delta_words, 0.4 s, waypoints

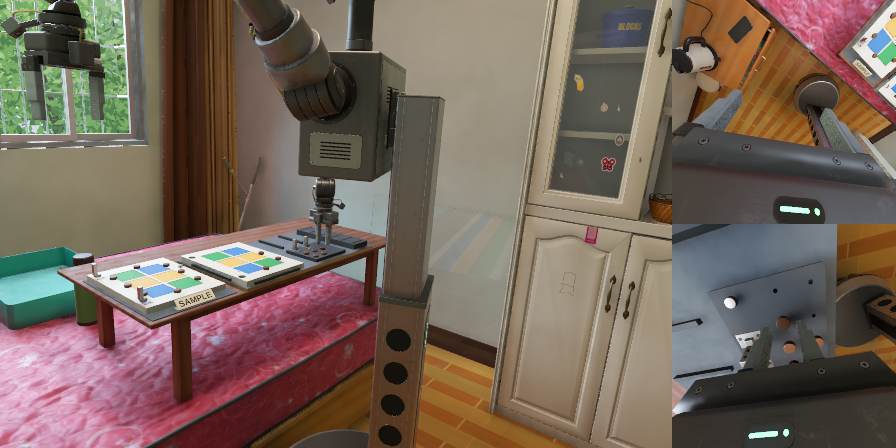R -27 494 1746, 0 100 -1, 78 -1 -62, 36. L -451 26 810, 0 100 0, 29 0 96, 110. Base. Camera 1337, 1 24 97, 100 -5 0

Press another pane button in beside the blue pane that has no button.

R down 4 tipaway 0 L right 0 B500500500
